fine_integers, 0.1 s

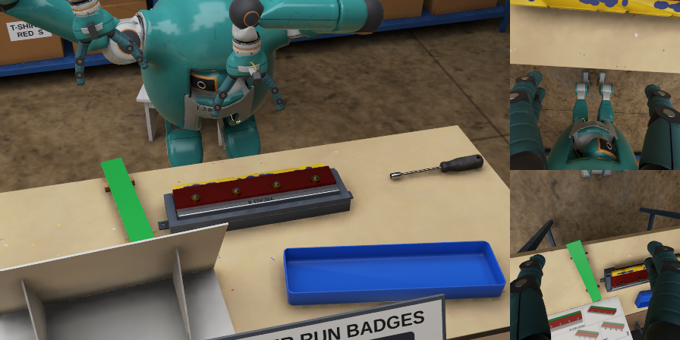R 327 -279 235, 8 20 -98, 5 98 21, 126, tips 0 -75 146, 12 74 147, -12 74 147. L 439 10 161, 0 0 -100, 0 -100 0, 126, tips 0 75 145, 12 -74 147, -12 -74 147. Base. Camera 1699 -270 1021, -76 18 -63, 23 97 -1
32729,-27949,23536,816,30514,3196,12610,0,-7488,14559,1151,7362,14674,-1151,7362,14674,43935,1042,16143,31404,21,16,12610,0,7515,14544,1152,-7406,14654,-1151,-7406,14654,0,0,0

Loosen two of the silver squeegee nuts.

34643,-29355,23057,708,30300,4389,12610,0,-7487,14559,1151,7361,14675,-1151,7361,14675,43958,1045,16113,31411,20,10,12610,0,7514,14544,1152,-7406,14654,-1152,-7406,14654,3,0,1
